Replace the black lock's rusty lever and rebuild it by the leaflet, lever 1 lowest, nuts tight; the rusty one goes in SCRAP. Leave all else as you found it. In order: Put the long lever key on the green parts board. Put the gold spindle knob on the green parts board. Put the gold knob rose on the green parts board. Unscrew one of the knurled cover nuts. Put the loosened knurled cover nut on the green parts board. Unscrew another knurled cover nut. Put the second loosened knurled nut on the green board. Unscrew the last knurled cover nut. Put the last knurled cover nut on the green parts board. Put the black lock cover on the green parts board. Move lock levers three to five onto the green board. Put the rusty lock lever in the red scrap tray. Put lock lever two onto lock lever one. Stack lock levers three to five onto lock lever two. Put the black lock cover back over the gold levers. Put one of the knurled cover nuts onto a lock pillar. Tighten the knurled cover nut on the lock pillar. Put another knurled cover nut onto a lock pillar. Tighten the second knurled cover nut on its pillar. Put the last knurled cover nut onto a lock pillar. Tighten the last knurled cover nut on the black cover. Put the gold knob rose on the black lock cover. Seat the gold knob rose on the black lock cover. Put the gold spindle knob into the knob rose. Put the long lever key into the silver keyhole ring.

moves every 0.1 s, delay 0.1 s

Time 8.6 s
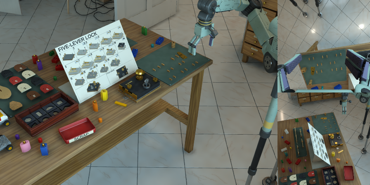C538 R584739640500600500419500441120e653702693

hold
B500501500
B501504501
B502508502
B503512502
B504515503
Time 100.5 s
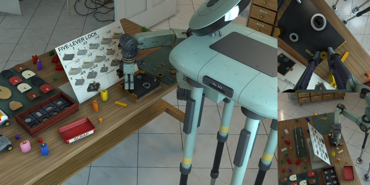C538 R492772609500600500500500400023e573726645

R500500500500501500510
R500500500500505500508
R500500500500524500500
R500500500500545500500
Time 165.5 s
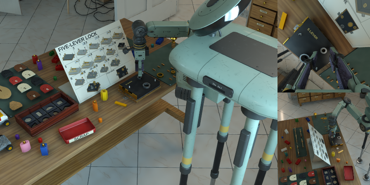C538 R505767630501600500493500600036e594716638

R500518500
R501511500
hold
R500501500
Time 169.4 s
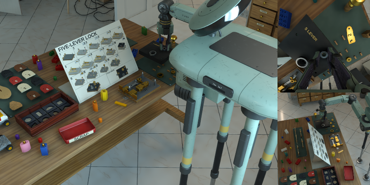C538 R540762684501600499599500512022e609710628

R500528502
R500523500500500501500
R500516499
R500509499
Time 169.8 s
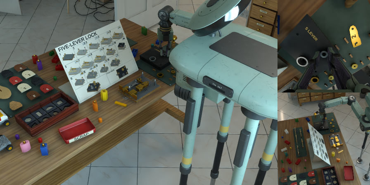C538 R540773686501600500600499507022e610715629

hold
hold
R499505499500500499519
hold
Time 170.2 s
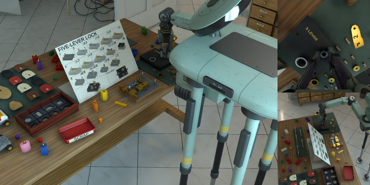C538 R540775686500600500600500507022e611716629

R499503500
hold
hold
hold
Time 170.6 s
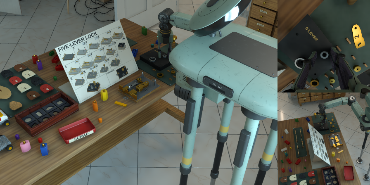C538 R540776686500600500600500507041e611716629

R500496500
R500488500
R499481497
R497475493500502500500
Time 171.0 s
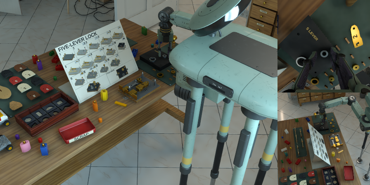C538 R540773685500600500600500507041e610715629

R493478486500505500500
R487485476499509500500
R481492465500512500500
R476496454500515500500
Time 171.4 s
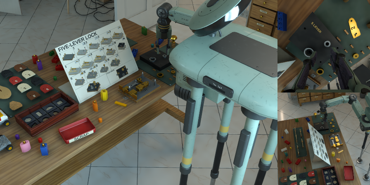C538 R536765678500600500600500498041e610710627

R472497446500518500500e502498498
R470497443499519500500e500503502
R471497445499519501500e493497503
R470497443499519500500e490499507
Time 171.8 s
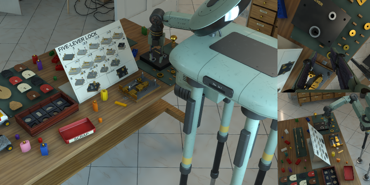C538 R526764656500600501596500474041e611708625

R470497443499519500500e487498509
R470498444499519500500e482505515
R471498445499519501500e477500514
R474498450499517501500e476494511
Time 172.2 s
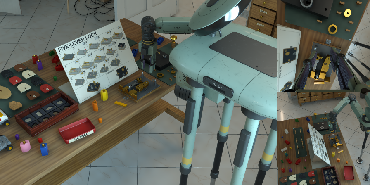C538 R514762632501600501586500448041e605706629

R478499457499515500500e474499513
R481502465499512500500e476503513
R486510475499508501500e482502509
R491520484499505501500e488503506
